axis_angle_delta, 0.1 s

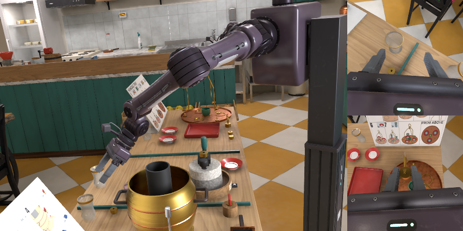R 670 -408 311, 57 42 -71, 59 -81 0, 23. L 470 594 140, 37 60 -71, 85 -53 0, 80. Base. Camera -385 1242 651, 59 -75 -30, -80 -59 -10

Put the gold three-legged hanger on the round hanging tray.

right position: 0.9 -2.4 -1.4; rotation: 0.00 -0.02 -1.00 4.7; gripper: 1.3
left position: 0.0 0.1 0.2; rotation: -0.32 -0.94 0.05 0.1
base: 0.0 0.0 0.0
